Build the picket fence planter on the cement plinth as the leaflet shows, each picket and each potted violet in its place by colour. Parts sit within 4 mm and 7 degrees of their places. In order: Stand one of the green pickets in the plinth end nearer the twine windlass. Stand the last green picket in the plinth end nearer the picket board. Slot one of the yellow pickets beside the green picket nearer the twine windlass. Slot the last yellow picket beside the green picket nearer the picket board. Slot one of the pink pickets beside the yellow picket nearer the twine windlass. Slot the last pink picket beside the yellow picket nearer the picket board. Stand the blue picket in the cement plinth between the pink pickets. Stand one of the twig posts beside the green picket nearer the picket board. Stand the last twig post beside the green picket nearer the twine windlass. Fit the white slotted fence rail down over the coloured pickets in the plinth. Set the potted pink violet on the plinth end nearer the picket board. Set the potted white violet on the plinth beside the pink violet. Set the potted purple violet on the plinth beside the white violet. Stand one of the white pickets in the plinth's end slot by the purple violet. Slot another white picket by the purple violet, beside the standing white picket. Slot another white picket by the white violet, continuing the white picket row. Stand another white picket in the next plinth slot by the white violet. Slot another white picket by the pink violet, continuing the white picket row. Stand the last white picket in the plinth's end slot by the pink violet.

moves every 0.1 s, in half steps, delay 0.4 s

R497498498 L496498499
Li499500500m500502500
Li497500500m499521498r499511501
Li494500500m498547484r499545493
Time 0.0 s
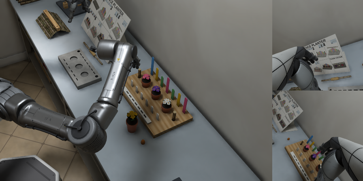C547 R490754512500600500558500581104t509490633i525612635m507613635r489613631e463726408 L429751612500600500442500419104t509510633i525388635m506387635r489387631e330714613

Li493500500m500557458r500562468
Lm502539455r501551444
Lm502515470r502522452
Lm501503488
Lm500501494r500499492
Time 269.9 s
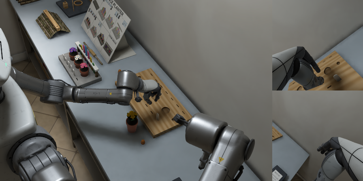C547 R560707383500600500579500562104t509490633i525612635m507613635r489613631e506679291 L526800510511599508414514451005t516465634i517434635m507453580r489456571e412774500

hold
hold
hold
hold
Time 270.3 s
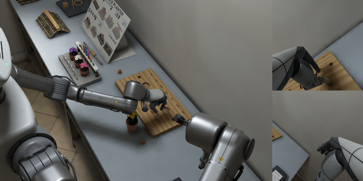C547 R560707383500600500579500562104t509490633i525612635m507613635r489613631e506679291 L531809506511599507414513450005t516465634i517434635m507453580r489456571e416771501

hold
L494496501
hold
hold
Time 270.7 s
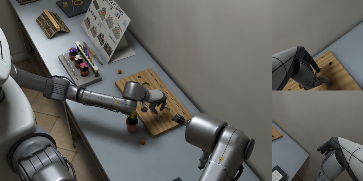C547 R560707383499600500579500562104t509490633i525612635m507613635r489613631e506679291 L531810506512599507414514451005t516465634i517434635m507453580r489456571e415771501

hold
L499518502
L499536502
L499538502
L497528500
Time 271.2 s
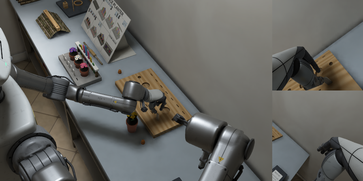C547 R560707383500600500579500562104t509490633i525612635m507613635r489613631e506679291 L531810506512599507414514451005t516465634i517434635m507453580r489456571e415772501

L496516502
hold
hold
hold
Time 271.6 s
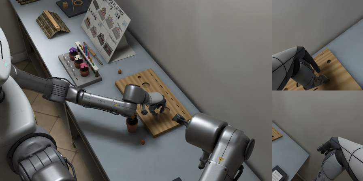C547 R560707383499600500579500562104t509490633i525612635m507613635r489613631e506679291 L531816507512599507414513451005t516465634i517434635m507453580r489456571e415773499

Lt501496500i500503500
Lt501495500i500505500
Lt501495500
Lt501495500i501505500
Lt501495500i501505500
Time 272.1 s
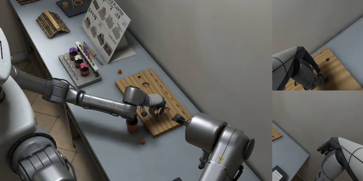C547 R560707383499600500579500562104t509490633i525612635m507613635r489613631e506679291 L531818507512599507414514451005t516465634i517434635m507453580r489456571e415773499

Lt500499500i500505500
L497490500t501492497i501508497
L497476500t503475489i505524488m500500497r500500498
L497460500t505460478i508536477r500500497
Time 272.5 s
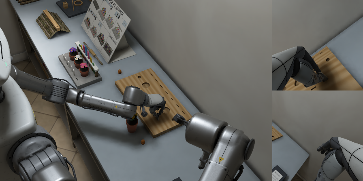C547 R560707383499600500579500562104t509490633i525612635m507613635r489613631e506679291 L531818507512599507414514451000t517459635i518440636m507453580r489456571e415773499

L496450499t506458475i509539473m500500496r500500497
L485440506t506458475i509539473m500500497r500500497
L470428517t506459475m500500497r500500497e488486536
L447434531t505460476i509540473m500500497r500500497e468488546
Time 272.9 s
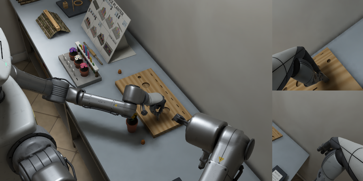C547 R560707383499600500579500562104t509490633i525612635m507613635r489613631e506679291 L531815507512599507414514451000t517456634i518443635m507453579r489456570e415773499

L427456545t505460476m500500497r500499497
L412480554t505460477m500500497r500499497
L405494557t505460477m500500497r500499497
L404498555t505460477m500500497
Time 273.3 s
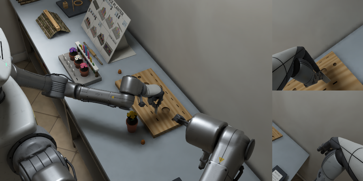C547 R560707383499600500579500562104t509490633i525612635m507613635r489613631e506679291 L527802509512599507414514451000t518455633i518443635m507453574r489456566e413771504

L404500555t505461477m500499497r500499498e411496536
L405502557t505461477e409490535
L405500557500498500500t505461477r500499499e408488529
L405500557t505461477
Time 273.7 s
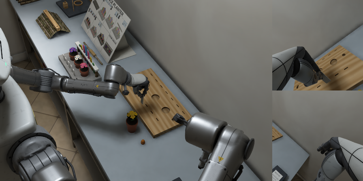C547 R560707383499600500579500562104t509490633i525612635m507613635r489613631e506679291 L509798520512599507414514451000t518455633i518443635m507453571r489455562e397772513

L405500557t505461477
L405500557t505461477
L405498557t505461477
L407498555t505461477
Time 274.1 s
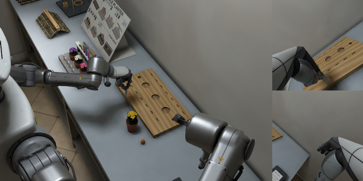C547 R560707383499600500579500562104t509490633i525612635m507613635r489613631e506679291 L489798532513599507415515450000t518455633i518443635m507452568r489454560e377771520

L407498555t505461477
L407500555t505461477e413454510
L407500555t505461477i509541472e415448507
L408498556500498500500t504461477e419446505
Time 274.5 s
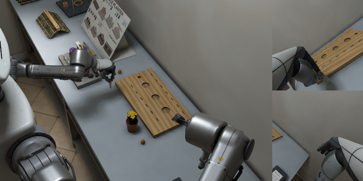C547 R560707383499600500579500562104t509490633i525612635m507613635r489613631e506679291 L469797545513599507415515450000t518455633i518443635m507452568r489454560e356766523

L408498556t504461477
L407500555t504461477
L407502555t504461477
L417516548t504461477
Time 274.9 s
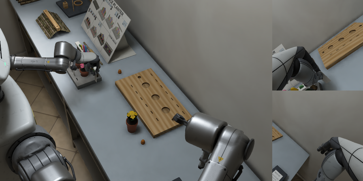C547 R560707383499600500579500562104t509490633i525612635m507613635r489613631e506679291 L449797557513599507415514450000t518455633i518443635m507452568r489454560e336756525

L435538537t504461477
L458550523t504461477
L480548510t504461477
L493534502t504461477
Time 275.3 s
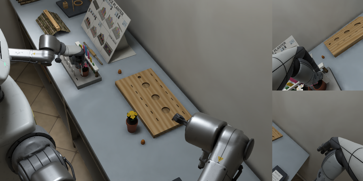C547 R560707383499600500579500562104t509490633i525612635m507613635r489613631e506679291 L429798569513599507415515449000t518455633i518443635m507452568r489454560e320743525

Lt504461477
Lt504461477
Lt504461477
Lt504461477
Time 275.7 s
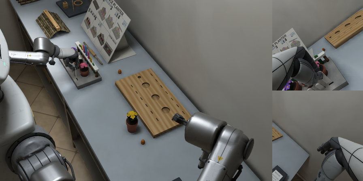C547 R560707383500600500579500562104t509490633i525612635m507613635r489613631e506679291 L422808573512599507415514449000t518455633i518443635m507452568r489454560e315743522

Lt504461477
Lt504461477
L501498498t504461477
Lt504461477
Lt504461477
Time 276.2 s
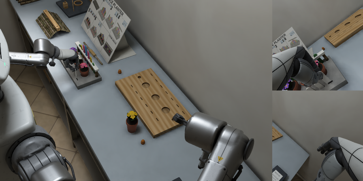C547 R560707383500600500579500562104t509490633i525612635m507613635r489613631e506679291 L422809573512599507415514449000t518455633i518443635m507452568r489454560e316744521

Lt504461477
Lt504461477
L498500499501500498500t504461477
L498504499502500497500t504461477
L496508499505502494500t504461477
L494510501503502492500t504461477
L496510499502502494500t504461477
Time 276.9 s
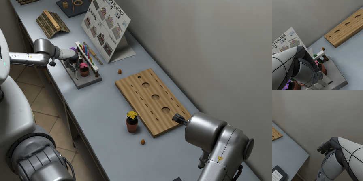C547 R560707383500600500579500562104t509490633i525612635m507613635r489613631e506679291 L422809573512599507415514449000t518455633i518443635m507452568r489454560e316744521

L497510498t504461477
L498510499501500498500t504461477
L498510499t504461477
L498508499t504461477
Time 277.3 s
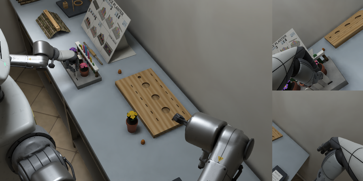C547 R560707383500600500579500562104t509490633i525612635m507613635r489613631e506679291 L422810573516598509415519450000t518455633i518443635m507452568r489454560e315746519

L498508499t504461477
L500508500t504461477i509542471
L500508500t504461477
L498508499t504461477
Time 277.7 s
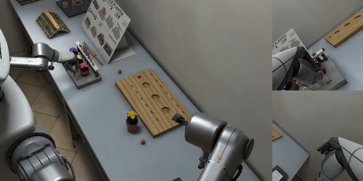C547 R560707383500600500579500562104t509490633i525612635m507613635r489613631e506679291 L422813573518598510415520451000t518455633i518443635m507452568r489454560e315748518

L498510499t504461477
L498508499t504461477
Lt504462478
Lt503462478
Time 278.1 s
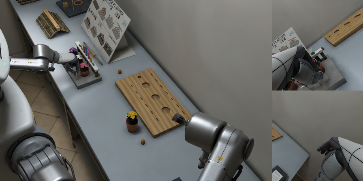C547 R560707383500600500579500562104t509490633i525612635m507613635r489613631e506679291 L422815573518598510415520451000t518455633i518443635m507452568r489454560e316750517

Lt503461478
Lt503461478
Lt502477490i505526487
L498500499t500498499i500503499
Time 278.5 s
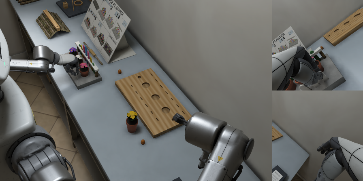C547 R560707383500600500579500562104t509490633i525612635m507613635r489613631e506679291 L422817573518598510415520451000t518455633i518443635m507452568r489454560e316751517

Lt500500499i500499500
Li500499500
Lt500499500
Lt500500499i500499500
L497492500t500503500i500496500
L498474499t499508500i499493499m500500502r500502505
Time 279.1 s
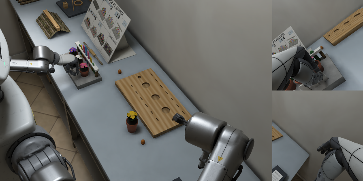C547 R560707383500600500579500562104t509490633i525612635m507613635r489613631e506679291 L422817573518598510415520451000t517457634i518441635m507452568r489454560e316751517

L498456499t499507501i499494500m500501508r500501506
L497444498i499497500m500501505r500501506
L486434492r500501506
L469420482m500501504
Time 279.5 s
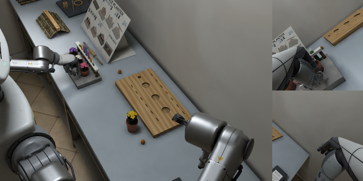C547 R560707383500600500579500562104t509490633i525612635m507613635r489613631e506679291 L422816573518598510415520451000t517458633i518439635m507452568r489454560e316751517

L448424469r500501503
L428448456
L425472454m499500502r500500501
L439490462m499499502
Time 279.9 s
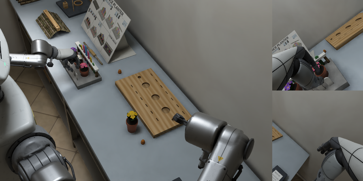C547 R560707383500600500579500562104t509490633i525612635m507613635r489613631e506679291 L421805573518598510415521451006t516465634i517433635m507453574r489456568e312744519

L462498477
L482502491
hold
Lm500500501
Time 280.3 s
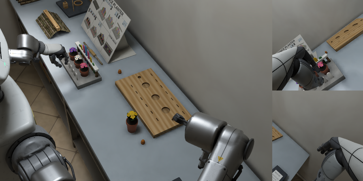C547 R560707383499600500579500562104t509490633i525612635m507613635r489613631e506679291 L408793565518598510415521451005t516465634i517433635m507454578r489457571e299730513

hold
hold
hold
L497498498
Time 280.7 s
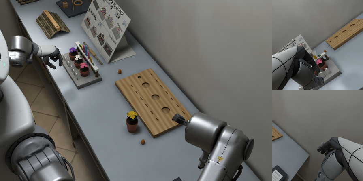C547 R560707383499600500579500562104t509490633i525612635m507613635r489613631e506679291 L403793562518598510415521451006t516465634i517433635m506453580r489456571e295728509

L497500498
hold
hold
hold
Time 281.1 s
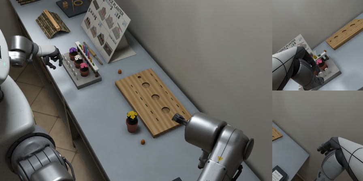C547 R560707383500600500579500562104t509490633i525612635m507613635r489613631e506679291 L403793562518598510415520451006t516465634i517433635m506453580r489456571e295728509

hold
hold
hold
hold
